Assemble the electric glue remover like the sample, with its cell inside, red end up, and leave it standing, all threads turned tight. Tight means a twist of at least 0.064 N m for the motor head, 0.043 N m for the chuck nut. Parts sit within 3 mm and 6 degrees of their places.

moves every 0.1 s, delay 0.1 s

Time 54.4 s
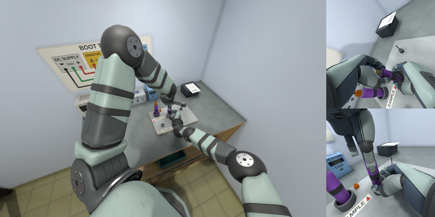C548 R510646369439549562571500570017t513525604i521554605m505555605r492536547e560591271 L510632369499600499500499400021t513477605i520444605m505444605r491466555e476527317 E539547

Rt501528488i497484494 L500500499500524500500t500498500i500501500m499500500
L497500500499548500500t501493498i499502499m500502499r500500499
L497500499500553500500t501488496i499504498m500504498r500500497
L500499499500553499500t501487496i499506498m500505498
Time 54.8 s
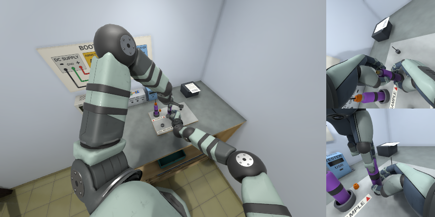C548 R510646369439549562571500570017t513525604i521554605m505555605r492536547e560591271 L510632369498600498468498405019t513476605i520445605m505445605r491466555e472527318 E539547

L501499500500555499500i499507498m500506498e453517515
L501499500500557499500t500489497r500500498
L501499499500558500500t499493498i499505499m500503499r500500498
L501499499501558500500t499491498m500504499r500500498
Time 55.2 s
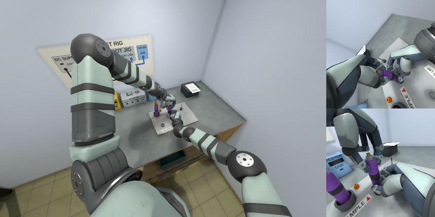C548 R510646369439549562571500570017t513525604i521554605m505555605r492536547e560591271 L510632369499600499410498457017t514475604i520445605m505445605r491466552e454532323 E539547

L501499499501557499500t500490497r500500498
L500499499500557499500t500495499i500502500m500502500r500500499
L500499499500557500500t500499500i500500499m500500499r500500501
L500499498500528500500t500501500i500499500m500499500
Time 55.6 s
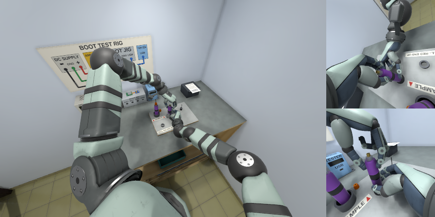C548 R510646369439549562571500570017t513525604i521554605m505555605r492536547e560591271 L510632369499600500408500539018t514476604i520445605m505445605r491466550e457542330 E539547

L501499498500483500500
R500500497 L500498497500453500500t499501500i500499500m500498500
L499499497500443500500t500501500i500498500m500498500e477476483
L500499498500443501500
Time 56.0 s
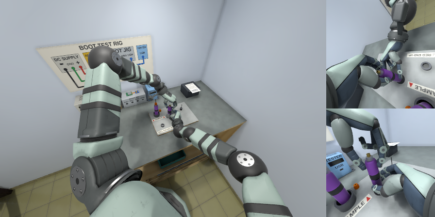C548 R510646369439549562571500570017t513525604i521554605m505555605r492536547e560591271 L510632369499600500401499513022t513478605i520444605m505444605r491466551e457541330 E539547

L500499499500443501500i500499500
L501499500500443500500t500501500r500500501
L501499499501443500500t499502500i500499500m500499500r500500503
R500501499 L501499499501443500500
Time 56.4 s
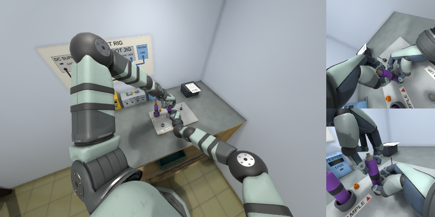C548 R510645369439549562571500570017t513525604i521554605m505555605r492536547e560591271 L510632369499600498424498436024t513479605i520442605m505442605r491466552e454532323 E539547

L501499499501444500500r500500503
L501499500500447500500
L501499500500448500500
R500502499 L500500499501460500500
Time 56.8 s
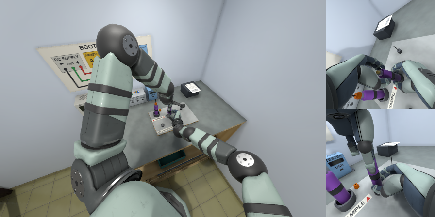C548 R510645369439549562571500570017t513525604i521554605m505555605r492536547e560591271 L510632369499600498493498400026t513480605i520441605m505442605r491466555e474527318 E539547

L500500499501480500500
R500501498 L499499500500494500500
hold
R500501499
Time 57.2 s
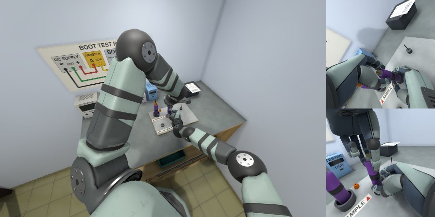C548 R510645369439549562571500570017t513525604i521554605m505555605r492536547e560591271 L510632369499600499520499402026t513480605i520441605m505442605r491466555e484529316 E539547

hold
hold
hold
L500500498500498500500t500497500i500501500m500501500
L500501498501499500500t500494500i500505500m500504500
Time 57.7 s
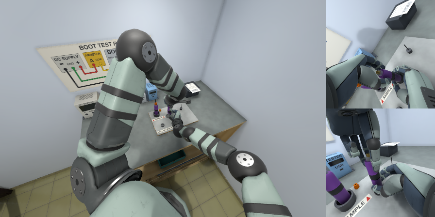C548 R510645369439549562571500570017t513525604i521554605m505555605r492536547e560591271 L510632369499600499520499402026t513480605i520441605m505442605r491466555e485529316 E539547

L501501499501519500500
L500500499500542500500t500495500i500505500m500504500
L498499499500553500500t500498499i500501500m501500500
L498499499500553500500t500493498i500502499m500502499r500500499e440506516
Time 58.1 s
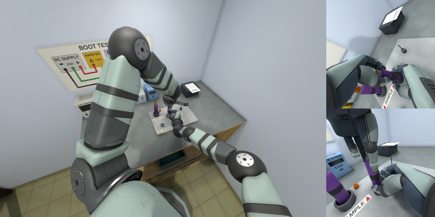C548 R510645369439549562571500570017t513525604i521554605m505555605r492536547e559591271 L509632369499600499492499400019t513477605i520445605m505444605r491466555e477527317 E539547

L500500499500554500500t500488496i499505498m500504498r500500498
L501500500500556500500t500487496i499506498m499506498
L501499500500558500500r500500498
Ri497483493m499487495 L501499499500557499500t500490497i499505499r500500498
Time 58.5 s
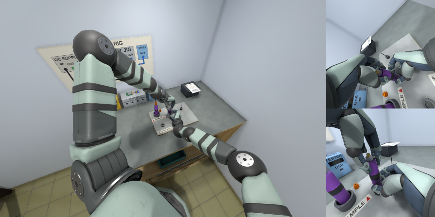C548 R510646369439549562571500570017t513525604i521554605m505555605r492536547e560591271 L510633369499600499424498435017t513475604i520445605m505444605r491466553e456531323 E539547

L500499499500558499500t500496499i500502499m500502499r500500499
L500499499500555500500t500501500i500499500m501499500r500500501
L500499499500521500500
L501499499500476500500i500499500m500498500
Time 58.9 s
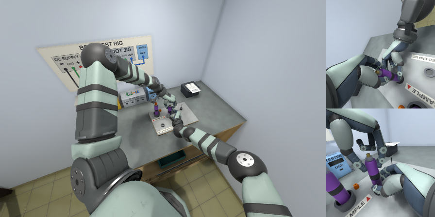C548 R510646369439549562571500570017t513525604i521553605m505555605r492536547e560591271 L510632369499600499401499512019t513476604i520445605m505444605r491466552e455540329 E539547

L500498498500449500500t499500500i500498500m500498500
R499500497 L500499498500443500500t500501500i500498500m500498500
L500500499500443501500m500499500
R500501499 L501500499501444501500e526484489
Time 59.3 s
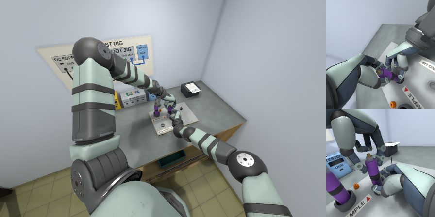C548 R510646369439549562571500570017t513525604i521553605m505555605r492536547e560591271 L510632369499600499409499458023t513478605i520443605m505442605r491466553e453534324 E539547

L501499499501445500500
L500499499501447500500t500499500i500499500r500500502
L500499499500447500500t500496500i500503500m500503500
L501499499500445500500t500495500i500504500m500504500
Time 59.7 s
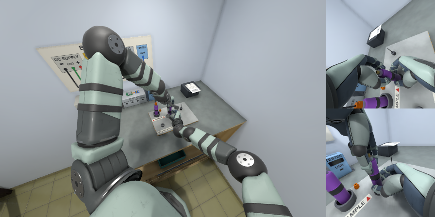C548 R510646369439549562571500570017t513525604i521553605m505555605r492536547e560591271 L510632369499600499467499406024t513478605i520442605m505442605r491466554e468528320 E539547

L501499499501472500500t500497500m500504500
R500501498 L501499499500515500500t500500499i500504500m500504500
L499500499499545500500t501495499i499501500m500501500
L498500499500552500500t501490497i499502499m500502499r500500499
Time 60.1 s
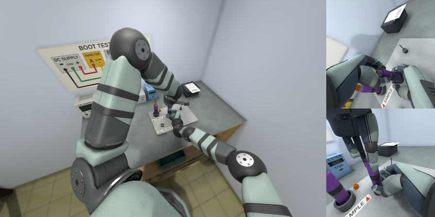C548 R509645369439549562571501570017t513525604i521553605m505555605r492536547e558591271 L509632369499600499499499400020t512477605i520445605m505445605r491466555e477528317 E539547

L499500499500553500500t501485496i499504498m500503498r500500497
L501499499500554500500i499506498m500505498
L501499499500557500500
L501499499500557499500r500500498
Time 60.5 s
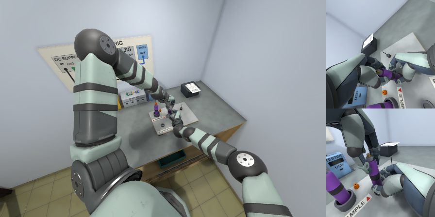C548 R510646369439549562571500570017t513525604i521553605m505555605r492536547e560591271 L510632369499600499429498429017t513475604i520445605m505445605r491466553e457530322 E539547

L501499499500558499500r500500498
L501499499501557499500r500500498
L501499499501557500500t500493498i500503499m500502499r500500499
L501499498500557500500t500499500i500501500m500501500r500500501
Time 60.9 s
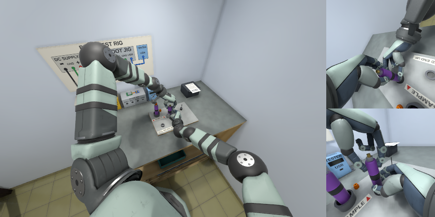C548 R511646369439549562571500570017t513525604i521553605m505555605r492536547e560591271 L510632369499600499400499506017t513475604i520445605m505446605r491466551e455539328 E539547

L500499498499536500500t500501500i500499500m500499500
L500499498500491500500
L500498497500457500500t500501500i500499500m500498500
L499498497500444500500i500498500e475475484
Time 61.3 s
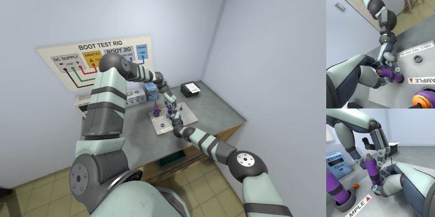C548 R510646369439549562571500570017t513524604i521553605m505554605r492536547e560591271 L510632369499600500411500546021t513477604i520444605m505445605r491466552e459545332 E539547

L499499498500443500500t500501500m500498500
Rt503528488 L500500499500443500500
L501500499500443501500i500501500
L501499499501443501500t500501500i499500500m500499500r500500502
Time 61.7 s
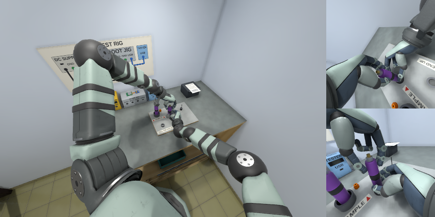C548 R510646369439549562571500570017t513525604i521553605m505555605r492536547e560591271 L510633368499600499406499466023t513478604i520442605m505443605r491466552e452535325 E539547

Ri496483492 L501498500501444500500t500502500i500499500r500500503
L501498500501446500500i500499500m500499500
R500501499 L501499499501448500500r500500502
L501500499500449500500
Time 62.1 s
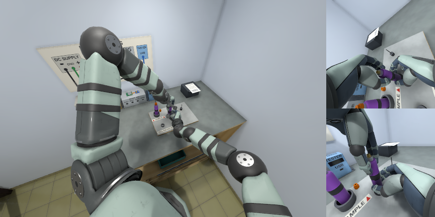C548 R510646369439549562571500570017t513525604i520553605m505554605r492536547e560591271 L510633369499600499460498408025t512480604i520441605m505442605r491466554e466528320 E539547

L500500499500455500500
L500499499501473500500
hold
hold
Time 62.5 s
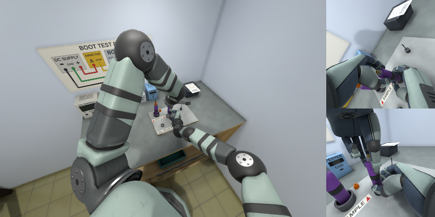C548 R510646369439549562571500570017t513524604i519553604m505554605r492536547e559591271 L510632369499600500518500402026t512480604i520441605m505441605r491466555e483529316 E539547

L499500499
hold
hold
Rt502528488i498484494m500488496
Lt500499500
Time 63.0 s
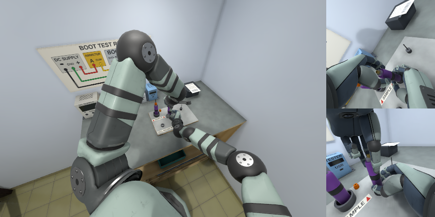C548 R510646369439549562571500570017t513525604i519553605m505554605r492536547e559591271 L510632369499600500519500402026t512480604i520441605m505441605r491466555e484529316 E539547

L500499499500498500500t500496500i500503500m500503500
L500499499499495500500t500495500i500504500m500504500
L501500500499511500500t500495500i500504500m500504500
L500500500500536500500t500496500i500504500m500504500
L499499499500551499500t500497499i500501500m500501500
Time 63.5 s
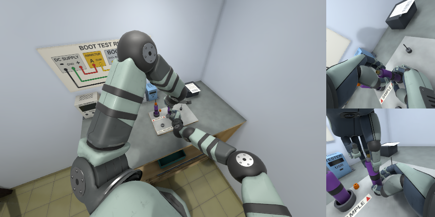C548 R510646369439549562571500570017t513525604i520554605m505555605r492536547e559591271 L510633369499600498515499401020t512477605i520444605m505445605r491466555e483529317 E539547

L499499499500554499500t501492498i500502499m500502499r500500499
L500500499500553500500t501488496i499504498m500504498r500500498e444511514
L501499499501555500500t501488496i499505498
L501499499501558500500t500488497i499506499m500506498r500500498
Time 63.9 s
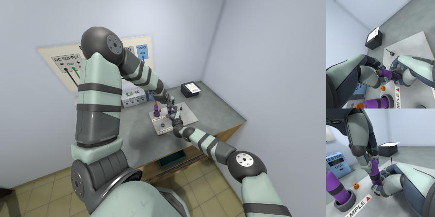C548 R510646369439549562571500570017t513525604i520554605m505555605r492536547e560591271 L510633369499600498444498417018t513476604i520445605m505445605r491466554e461529321 E539547

L500499499500558500500r500500498
L501499499500557500500t500494498i500503499m500503499r500500499
L501499499500556499500t500500499i500500499m500499500r500500501
R500501498 Lt500501500i500499500
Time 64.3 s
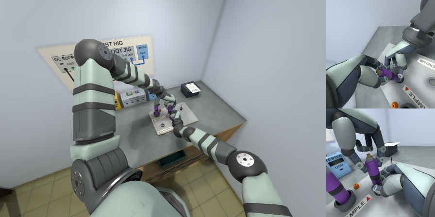C548 R511646369439549562571500570017t513525604i520554605m505555605r492536547e560591271 L510632369498600499401498486018t513475604i520445605m505445605r491466552e453537327 E539547

L500499498500488500500i500499500m500499500
L500498497500455500500i500498500m500498500
L499499497500444500500t500500499
L500499498500443500500t500501500i500498500m500498500
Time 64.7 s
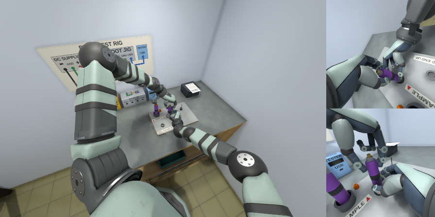C548 R510646369439549562571500570017t513525604i520554605m505555605r492536547e560591271 L510632369499600499401499484021t513478604i520444605m505444605r491466553e453537326 E539547

R500501499 L501499499500443501500t500501500i499500500
L501499500501444501500i500501500
L501499499501446500500t500501500i500500501r500500501e548491491
L501500499500447500500t500498500i500501500m500502500r500500502
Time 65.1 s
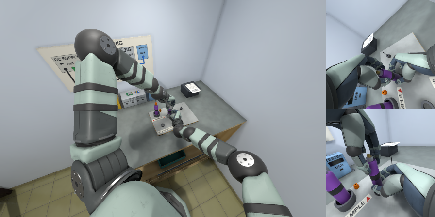C548 R510646369439549562571500570017t513525604i520554605m505555605r492536547e560591271 L510632369498600499445498417023t513478604i519443605m505442605r491466553e462529321 E539547

L500500499500445500500t500496500i500504500m500504500
L500499499501460500500i500505500m500504500
L500499499501502500500t500498500m500504500
L499499500500538500500i500500499m500501500
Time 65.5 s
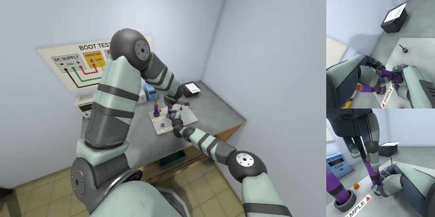C548 R510646369439549562571500570017t513525604i520554605m505555605r492536547e559591271 L510633369499600499512499401020t512477604i520445605m505444605r491466555e481529317 E539547

L497499500500551500500t501493498i499502499m500502499r500500499
L498499499500553499500t501487497i499504499m500504498r500500497
L500499499500555500500i499505499m500505498
L501499500500557500500t500488497i499507499m500506498
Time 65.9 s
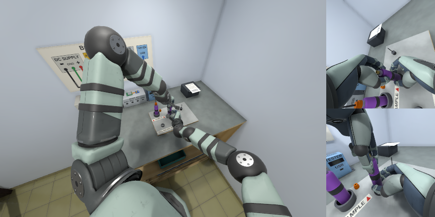C548 R510646369439549562571500570017t513525604i520554605m505555605r492536547e560591271 L510633369499600499451498413018t514476604i520445605m505445605r491466554e463529321 E539547

L501499500500558499500i499507498m500507498r500500498
L501499499500558499500t499488496r500500498
R500501498 L500499499500558499500r500500498
L500499499500558500500t499491498i500504499m500504499
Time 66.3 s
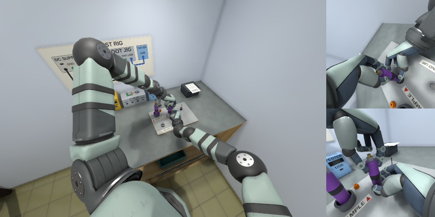C548 R510646369439549562571500570017t513525604i520554605m505555605r492536547e560591271 L510633369499600499403499477017t514475604i519446605m505446605r491466551e453536326 E539547

L500499499500556500500t500497500i500501500m500501500r500500501
L500499499500546500500t501500500i500499500m500499500
L500499498500506500500t501500500
L500499498500465500500t500501500i500499500m500499500e481485491
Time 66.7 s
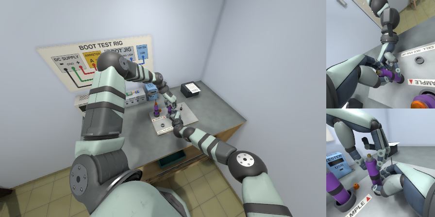C548 R510646369439549562571500570017t513525604i520554605m505555605r492536547e560591271 L510632369499600500415499553019t514477605i520445606m505445606r491466551e461546333 E539547

L499499498500446500500i500499500m500499500
L499499498500443500500t500503500i500496500m500496500
L500499499500443500500m500497500
L501500499500443500500
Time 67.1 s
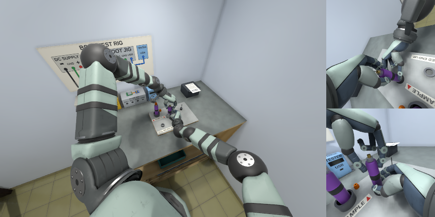C548 R510645369439549562571500570017t513525604i520553605m505555605r492536547e560591271 L510632369499600499400499493023t514478605i520443605m505443606r491466552e453538327 E539547

L501499499501444500500i500499500r500500502
L500499500501443501500t499500500r500500503
L501498500501446500500i500501500
L501499499500447500500
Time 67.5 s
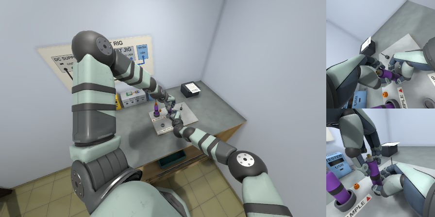C548 R510646369439549562571500570017t513525604i520553605m505555605r492536547e560591271 L510633369498600499438498422027t513480605i520440605m505441606r491466553e459530322 E539547

L501500499500448500500r500500501
L501499500501452500500
L500499499501468500500
hold
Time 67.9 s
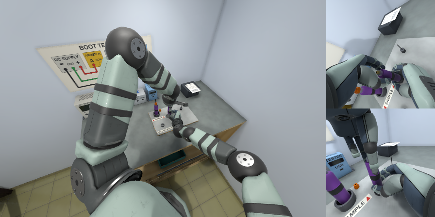C548 R510646369439549562571500570017t513525604i520553605m505555605r492536547e560591271 L510632369499600499507499400027t513480605i520441605m505441606r491466555e480528317 E539547

hold
Rt501527489m499487495 L499500499500500500500
hold
L501499499
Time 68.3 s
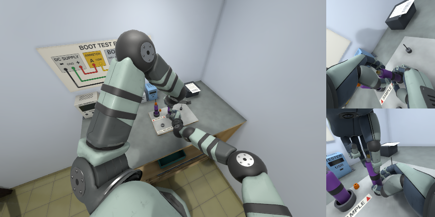C548 R510646369439549562571500570017t513525604i520553605m505555605r492536547e560591271 L510632369499600499519499402027t513480605i520441605m505441606r491466555e484529317 E539547

hold
hold
L500500499500497500500t500495500i500503500m500504500
L500500499500498500500t500493500i500505500m500506500
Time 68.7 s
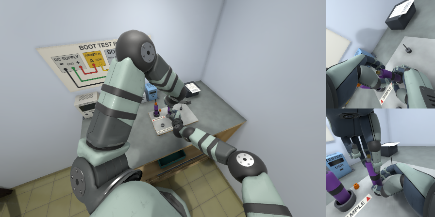C548 R510645369439549562571500570017t512525604i520553605m505555605r492536547e560591271 L510632369499600499520499402026t513480605i520441605m505441606r491466555e484529316 E539547

L501500499500519500500i500505500
L500499499500542499500t500499500i500506500m500506500
L498499499500553499500t500495499i500501500m500502499
L499500499500553499500t500490497i500503499m500504498r500500499e441507515
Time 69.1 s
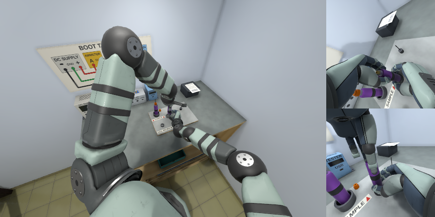C548 R510645369439549562571500570017t512525604i520553605m505555605r492536547e559591271 L510632369499600499483498402019t513478606i520446606m505446606r491466555e476528318 E539547

L500500499500554500500t500484495i499504498m500505497r500500498
L501499500501555500500t500484495i499506498m500507497
L501499500501556500500r500500498
L501499499500557500500t500486496i499507498r500500498
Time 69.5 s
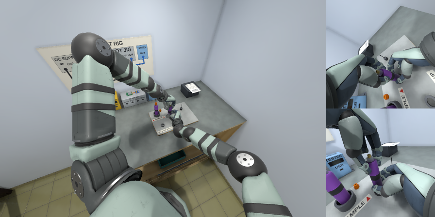C548 R510646369439549562571500570017t512525604i520553605m505555605r492536547e560591271 L510633369499600499418499443017t513475605i520446605m505446606r491466553e455532323 E539547

L501499499500558500500r500500498
L501499499500558499500t500488497i499506499m500506498r500500498
L501499499500557499500t500495499i500502499m500503499r500499500
L500499499500554500500t500500499i500499500m500499500r500500501
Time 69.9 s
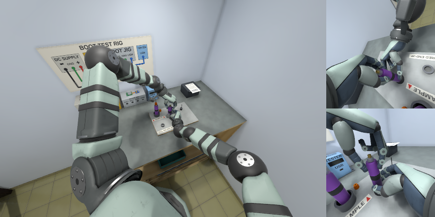C548 R510646369439549562571500570017t512525604i520553605m505555605r492536547e560591271 L510633369500600499403500523017t513476605i520446606m506446606r491466551e455540329 E539547

L500499498500521501500t500501500
L501499498500476500500i500499500m500499500
L500498498500449500500t500501500i500499500m500499500e474477486
L499499498500443500500t500501500i500497500m500497500
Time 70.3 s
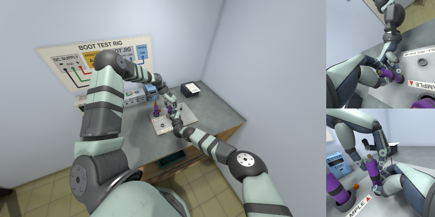C548 R510645369439549562571500570017t512525604i520553605m505554605r492536547e560591271 L510633369500600499405500530021t513478605i520444605m505444606r491466552e458544331 E539547

L500499499500443500500t500503500i500496500m500496500
L500500499500443501500i500497500
L500499499500444501500i500499500
L501499499501443500500r500500502
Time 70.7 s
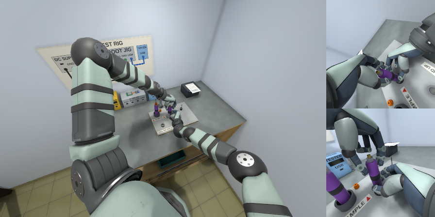C548 R510646369439549562571500570017t512525604i520553605m505554605r492536547e560591271 L510633368499600498414498449027t513480605i521441606m506441606r491466552e452535325 E539547

L501499500501445500500
L501499500501447500500m500501500r500500503
L501499499500448500500
L501499499500449500500
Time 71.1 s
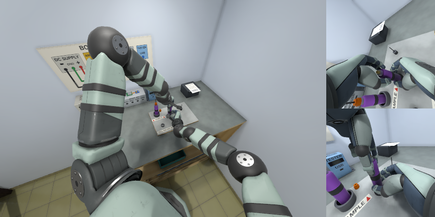C548 R510646369439549562571500570017t512525604i520553605m505554605r492536547e560591271 L510633369499600499476499403027t513481605i520441605m506441606r491466555e467528320 E539547

L500499499501462500500t500499500
Rm500486494 L500499499501482500500
Li499500500
hold
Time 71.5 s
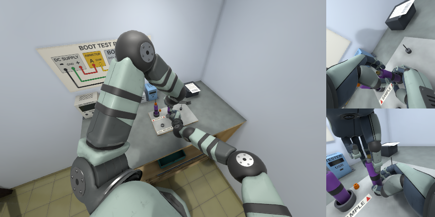C548 R510646369439549562571500570017t512525604i520553605m505554605r492536547e559591271 L510633369500600500520500402026t513480605i520441605m505441606r491466555e483529317 E539547

hold
hold
hold
Lt499498500i500501500m500502500
L500500499500497500500t499495500i500504500m500505500
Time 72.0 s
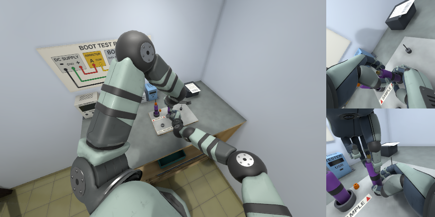C548 R510646369439549562571500570017t512524604i520553605m505554605r492536547e560591271 L510633369500600499519499402026t513480605i520441605m505441606r491466555e483529317 E539547

L500500499500495500500t500494500i500505500m500506500
L501500499500496500500t500494500i500506500m500506500
Lt500499499i500506500m500501499
Lt500495499i500501500m500503499
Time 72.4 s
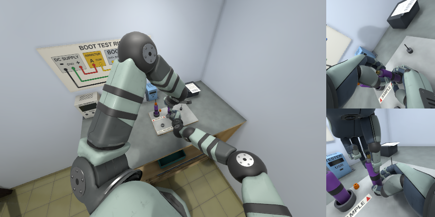C548 R510646369439549562571500570017t512525604i520553605m505554605r492536547e560591271 L510633369499600499524499403019t512477605i520445606m506445606r491466555e485530317 E539547

Lt501488497i500503499m500506498r500500499
Lt502481495i499506498m499509497r500500497
Lt502483495
L500499499500503500500i499506498
L500499499500517500500r500500498
